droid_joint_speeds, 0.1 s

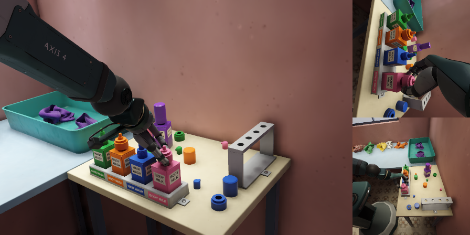R joints -12 -4 132 7 -42, 508 82 916, 33 -34 -88, 72 70 0, 32, tips 15 22 125, 24 69 126, 7 70 126. Torso joints 469. Base. Camera 7 -395 1269, 71 61 -35, 63 -78 -7

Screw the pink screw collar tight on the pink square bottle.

[0.14, 0.17, -0.37, 0.63, 1.69, 0.83, 0.008, 0.052, -0.014, -0.003, -0.021, -0.011, 0.000, -0.021, -0.009, 0.000, 0.000, 0.000, 0.00]
